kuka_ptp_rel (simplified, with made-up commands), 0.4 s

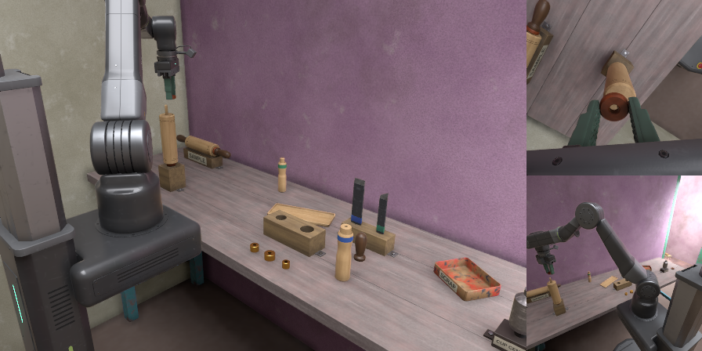R joints -52 46 57 0 78 102, 488 448 349, 0 0 -100, -77 -64 0, 32. Torso joints 532. Base. Camera -382 -884 676, 65 66 -38, 71 -71 -1

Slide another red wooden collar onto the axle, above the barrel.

PTP_REL {A1 -1.85, A2 0.18, A3 2.26, A4 0.00, A5 -2.44, A6 1.85}
GRIP(0.0)
